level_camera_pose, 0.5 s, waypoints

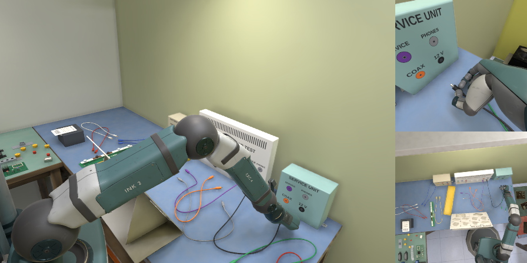R 349 687 702, 6 76 65, 88 26 -39, 1, tips 18 33 108, 19 54 109, 6 44 65. Base. Camera 720, 2 43 90, 100 -5 0
R587672425506576565588526461001t500500500i500500500m500500500 B500500500

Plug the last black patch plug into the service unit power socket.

R581674424509582556598502480001t499503498i501495497m500500502
